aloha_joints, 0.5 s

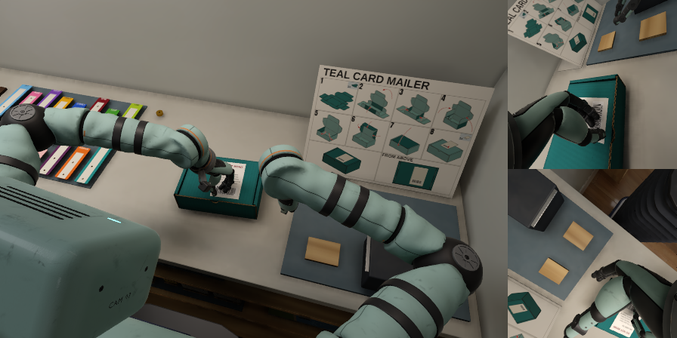R joints 72 57 -52 125 108 -122 -49, 483 -177 1009, 85 -15 -51, -49 15 -86, 81, tips 13 -11 103, 18 86 105, 3 89 105. L joints 95 43 -87 103 94 -70 69, 481 24 925, -20 15 -97, -79 56 25, 15, tips 12 -27 105, 18 -56 106, 4 -52 105. Torso joints 238. Base. Camera 52 -203 1617, 59 18 -79, 26 -96 -2
[1.663, 0.759, -1.524, 1.789, 1.635, -1.226, 1.205, 0.19, 0.012, -0.027, 0.105, 0.018, -0.056, 0.106, 0.004, -0.052, 0.105, 1.257, 1.003, -0.900, 2.182, 1.884, -2.130, -0.857, 1.00, 0.013, -0.011, 0.103, 0.018, 0.086, 0.105, 0.003, 0.089, 0.105, 0.238, 0.000, 0.000, 0.000]

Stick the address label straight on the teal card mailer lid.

[1.625, 0.721, -1.482, 1.521, 1.745, -1.210, 0.922, 0.18, 0.012, -0.027, 0.105, 0.018, -0.054, 0.106, 0.004, -0.052, 0.105, 1.246, 1.029, -0.872, 2.157, 1.900, -2.105, -0.874, 1.00, 0.013, -0.011, 0.103, 0.018, 0.088, 0.104, 0.003, 0.090, 0.105, 0.238, 0.000, 0.000, 0.000]
